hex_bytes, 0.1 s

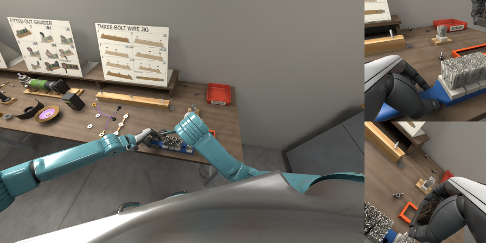R 26 463 281, -1 100 2, 18 -2 98, 43, tips 16 18 125, 21 76 125, 4 76 125. L -121 570 275, 61 79 -10, -18 1 -98, 11, tips 17 -27 124, 16 -63 125, 7 -45 62. Base. Head -13 54. Camera 583, 0 81 58, 100 0 0

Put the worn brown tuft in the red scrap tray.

7949188077CB822807B46800800800800800800800800800800800800800800800FFF800800800800800800800800800800800800800800
